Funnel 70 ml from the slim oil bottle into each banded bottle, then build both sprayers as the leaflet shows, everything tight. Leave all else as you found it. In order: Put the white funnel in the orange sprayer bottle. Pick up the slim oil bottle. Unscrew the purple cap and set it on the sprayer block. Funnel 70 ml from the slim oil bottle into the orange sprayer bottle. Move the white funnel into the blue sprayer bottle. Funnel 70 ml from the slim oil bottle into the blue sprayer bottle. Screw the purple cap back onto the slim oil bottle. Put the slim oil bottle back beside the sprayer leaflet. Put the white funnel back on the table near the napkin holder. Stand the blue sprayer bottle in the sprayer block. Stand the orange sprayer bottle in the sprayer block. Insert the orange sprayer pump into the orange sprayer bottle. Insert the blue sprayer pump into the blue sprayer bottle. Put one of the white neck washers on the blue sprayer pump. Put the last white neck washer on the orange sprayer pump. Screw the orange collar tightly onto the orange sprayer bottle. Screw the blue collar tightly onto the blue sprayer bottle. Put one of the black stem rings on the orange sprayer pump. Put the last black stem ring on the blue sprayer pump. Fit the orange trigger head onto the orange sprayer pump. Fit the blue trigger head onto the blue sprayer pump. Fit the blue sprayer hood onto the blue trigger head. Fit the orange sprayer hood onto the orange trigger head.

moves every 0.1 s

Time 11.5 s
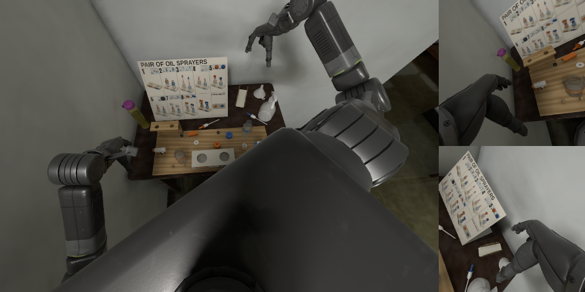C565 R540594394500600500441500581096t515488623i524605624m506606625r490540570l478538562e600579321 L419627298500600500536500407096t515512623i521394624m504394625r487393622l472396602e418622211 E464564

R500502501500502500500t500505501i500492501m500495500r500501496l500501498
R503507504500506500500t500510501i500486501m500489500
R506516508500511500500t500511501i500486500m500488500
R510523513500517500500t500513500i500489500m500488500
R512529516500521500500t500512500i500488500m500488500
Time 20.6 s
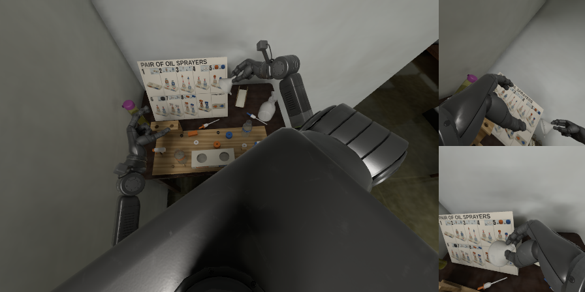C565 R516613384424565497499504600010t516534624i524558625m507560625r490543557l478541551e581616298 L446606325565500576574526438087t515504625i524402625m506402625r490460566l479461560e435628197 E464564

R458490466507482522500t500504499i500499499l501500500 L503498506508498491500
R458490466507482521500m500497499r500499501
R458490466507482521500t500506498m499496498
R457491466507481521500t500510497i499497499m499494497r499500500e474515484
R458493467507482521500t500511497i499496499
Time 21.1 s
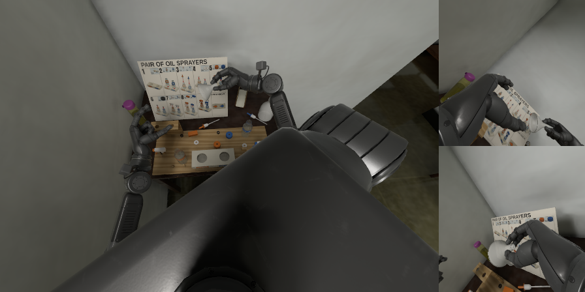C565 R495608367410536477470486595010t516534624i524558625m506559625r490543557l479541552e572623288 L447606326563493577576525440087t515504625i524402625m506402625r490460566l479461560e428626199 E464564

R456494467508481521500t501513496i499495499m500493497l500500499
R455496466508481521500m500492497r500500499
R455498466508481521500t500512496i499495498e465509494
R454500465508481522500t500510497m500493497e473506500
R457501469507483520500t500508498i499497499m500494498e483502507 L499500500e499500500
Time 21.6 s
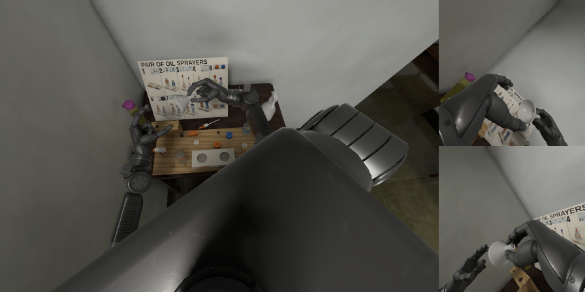C565 R473606349413508451452460578009t516535624i524558625m506559625r490543556l478541551e557628284 L447606326563493577576525440087t515504625i524402625m506402625r490460566l479461560e428626199 E464564

R465502475506486516500t500507498m500495498e491500512 Le499500500
R476501482504490511500t500507498i499498500e494498511
R488500491502495506500t500505498m500496498e498499506
Rt500504499i499498499
R500500500t499503499i500499499m500497498r500500501l500500501
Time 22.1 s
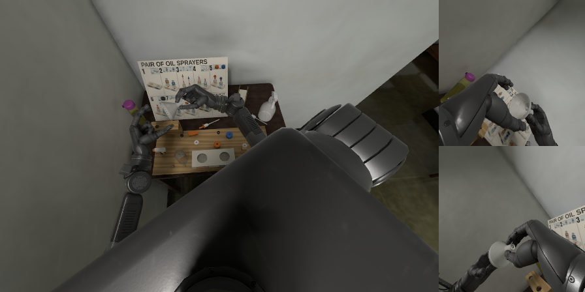C565 R466606343419499442450450570010t515533624i523558625m506559625r490543556l478541551e554628288 L447606326563493577576525440087t515504625i524402625m506402625r490460566l479461560e428626199 E464564

Rt500504499
Rt500507498i500498499m500496498
Rt500511497i499496499m500494498
Rt501513496i499495499m500493497r500500499
R500500500m500492497l501500499
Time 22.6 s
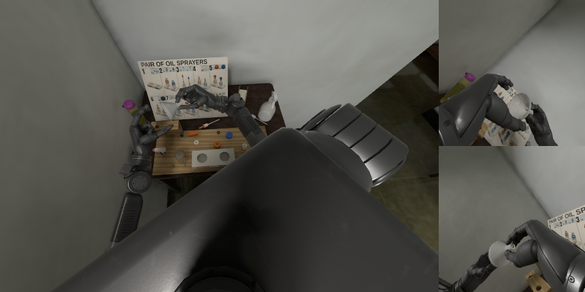C565 R466606343419499442450450571009t515535624i524558625m506560625r490543557l478541552e554628288 L447606326563493577576525440087t515504625i524402625m506402625r490460566l479461560e428626199 E464564

Rt500511497
Rt500509497i499497498m500494497r500501499
R499500500t500507498i499498499m500495498
Rt500505498i499499499m500496498
Rt500506498m500495498 L500500501
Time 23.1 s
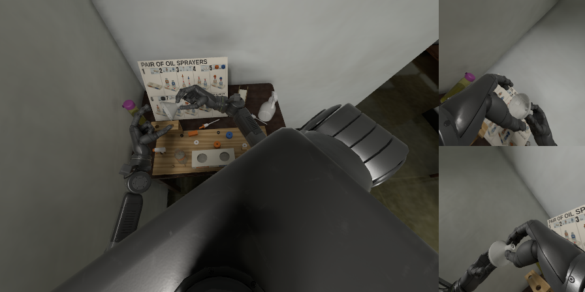C565 R466606343419499442450450571010t515534624i524558625m506559625r490543556l478541551e554628288 L447606326563493577576525440087t515504625i524402625m506402625r490460566l479461560e428626199 E464564

L506502507502499498500e496499509
Rt500510497i499496499m500493497 L513505515504499495500e495499519
Rt501513496i499494499m500492497 L516504518503499495500e501501522
Rt501514495m500492496 L513500515
Rt501513496i499495498 L508498509
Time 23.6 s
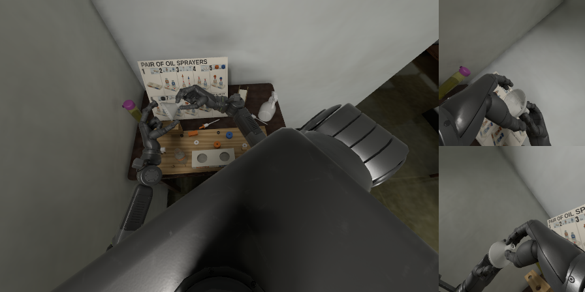C565 R466606343419499442450450571009t515535624i524558625m506559625r490543556l478541551e554628288 L453607332562487577578523442087t515504625i524402625m506402625r490460566l479461560e428626206 E464564

Rt500511497i499496498m499493497
Rt500509498i499497499m499494498
Rt500508497i499498499
Lt500499500i500502500m500502500
Rt500505498i500498499m500495498 Lt500493500i500508500m500508500
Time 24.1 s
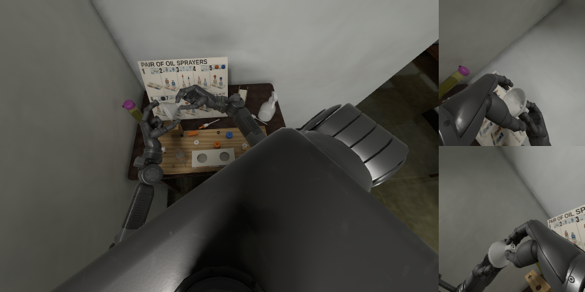C565 R466606343419499442450450571009t515534623i523558625m505559625r490543556l478541551e554628288 L453607333562487577578523442085t515504625i524403625m506403625r490460566l479461560e429626207 E464564

Rt500506498i500497499 Lt500495500i500502500m500501500
Rt501512497i499495499m500493497 Lt500485501i499507501m500507500r500500498l500500498
Lt500499500i500503500m500503500r499500500l501500500
Rt500509498i499497499m500494497 Lt500498500m500505500
Rt500506498m500495497 Lt500501499i500497499m501500500r500500501l500500501
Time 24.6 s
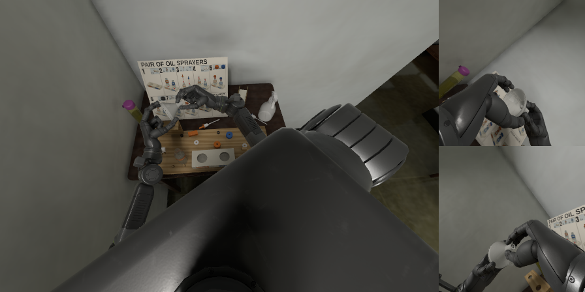C565 R466606343419499442450450571009t515534624i523558625m505559625r490543556l478541551e554628288 L453607333562487577578523442070t515495625i524410625m506410625r490460566l479461560e429626207 E464564

Rt500505498i500498499m501496498 Li500497500
Rt500504499i500499500 Lt500496500i500504500m500504500
Rt500505499r500500501l500500501 Lt500494500i500507500m499506499r500500498l500500498
Rt500507498i499498499m500495498 Li500507500r500500497
Rt500507498m499496498r499500500 Lt500495500i500505500m500505500l501500498
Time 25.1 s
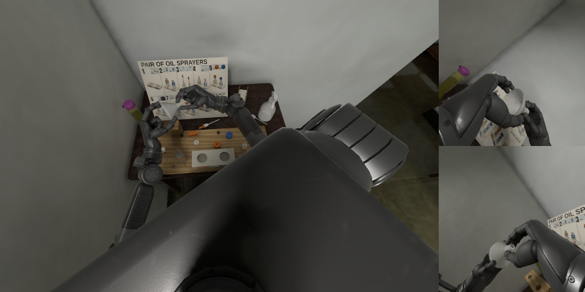C565 R466606343419499442450450571010t515533624i524558625m507559625r490543557l478541552e554628288 L453607333562487578578523442062t515490625i524413625m506413625r490460564l478461558e429626207 E464564

Rt500506498i500499499r500500499 Lt500494500i500506500m500506500r500499498l501500498
Ri500499500 Lt500493500i500506500m500507500r500499498
Rm500497499 Lt500491499i500506500m500508499r500500497l500500498
Rt500502500m500499500r499500500 Lt500493499r500500497l500500498
Rt500499500i500501500m500501500 Lt499495499i500503500m500507499l500499498
